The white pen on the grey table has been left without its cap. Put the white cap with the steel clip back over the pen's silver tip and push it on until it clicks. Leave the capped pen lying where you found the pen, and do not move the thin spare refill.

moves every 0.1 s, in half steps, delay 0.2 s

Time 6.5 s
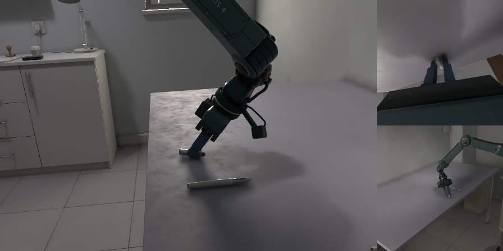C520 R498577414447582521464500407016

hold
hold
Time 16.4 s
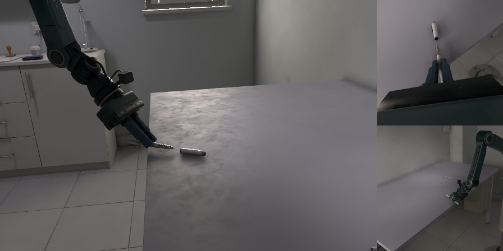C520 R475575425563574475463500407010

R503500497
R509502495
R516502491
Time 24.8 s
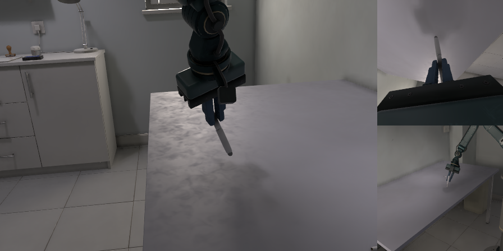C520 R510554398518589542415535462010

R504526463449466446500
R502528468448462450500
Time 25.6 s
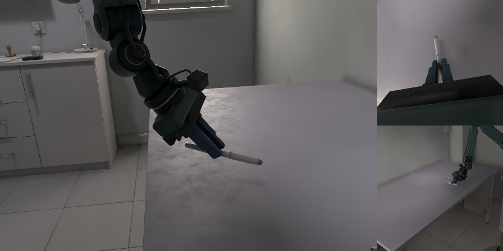C520 R511565384566575507479527406010

R496534490469468485500
R497534494480480491500
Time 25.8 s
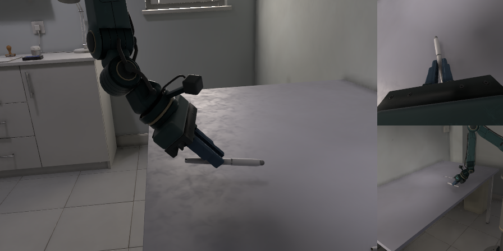C520 R511568382572569506497513401010

R500530497492490494500
R500520500497496497500
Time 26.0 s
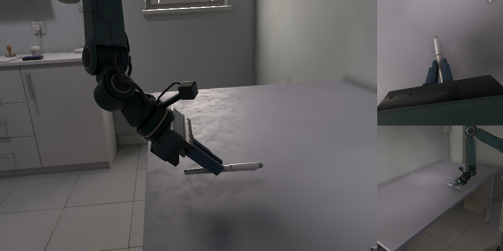C520 R510572381574567507508503400010

R500512500
R500506500
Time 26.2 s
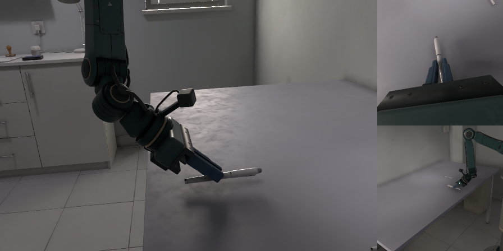C520 R510575381575566508510500401010

hold
hold
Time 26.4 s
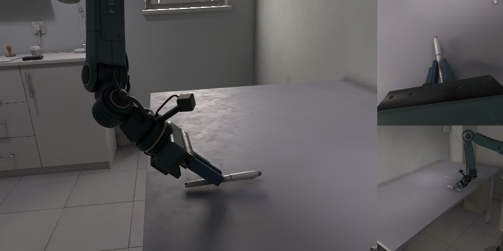C520 R510575381575566508511500401010

R500500500500502500523
hold
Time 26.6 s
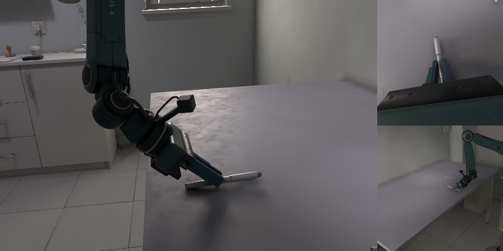C520 R510576381575566508511500401010

R500500500500500500500
hold
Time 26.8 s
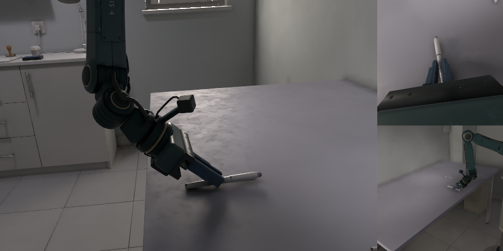C520 R510576381575566507510500400010

hold
hold
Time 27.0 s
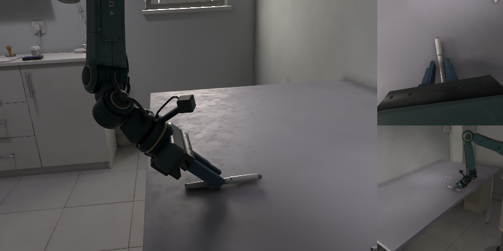C520 R510576381575566508510500401033

hold
R499492499
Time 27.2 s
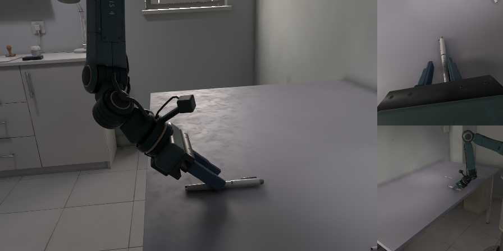C520 R510576381575566508510500401033

R497484500
R492464500
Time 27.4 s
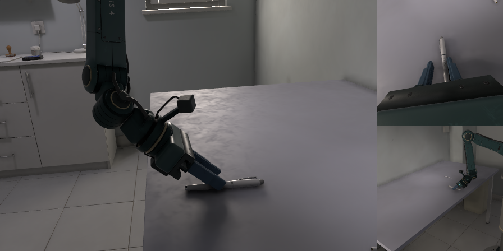C520 R510575381575566508510500401033

R486444500500500500540
R477424499500500500540
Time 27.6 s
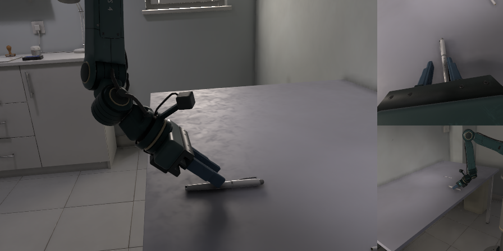C520 R510572381575566508510500401033

R470412500499500501540
R466410499500500500540
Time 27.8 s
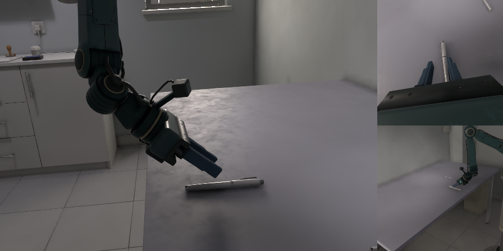C520 R508565381575566508510500401033

R465414497501500499536
R473434498
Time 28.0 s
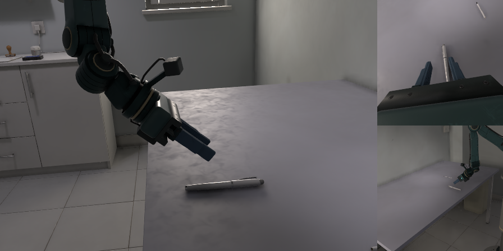C520 R504556381575566508510500401063

R483454499
R493476501
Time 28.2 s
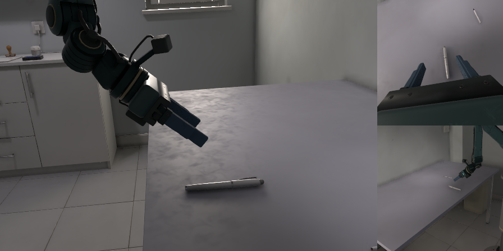C520 R501549381575565508510501401077

hold
hold
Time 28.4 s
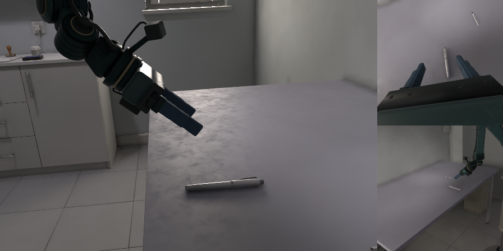C520 R500546381575565508510500401077

hold
R500500500
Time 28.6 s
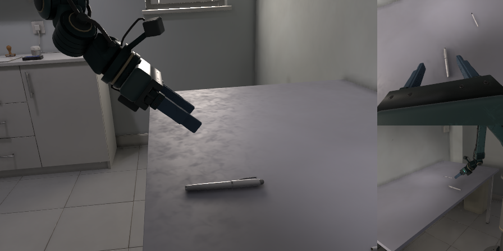C520 R500546381575565508510500401077

hold
hold
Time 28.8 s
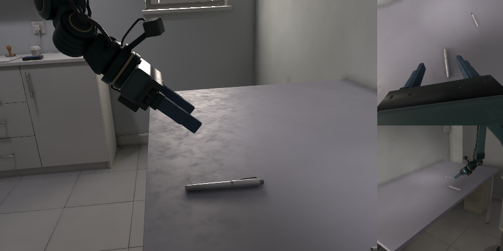C520 R500546381575565508510500401077

hold
hold
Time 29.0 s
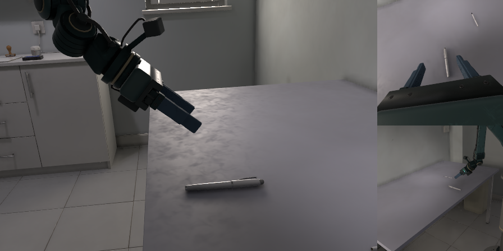C520 R500546381575565508510500401077

hold
hold
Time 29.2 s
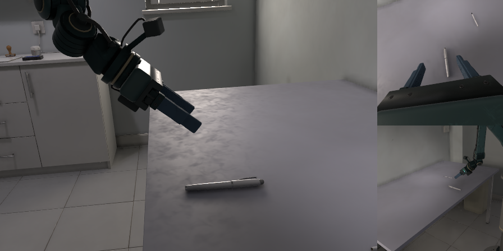C520 R500546381575565508510500401077

done
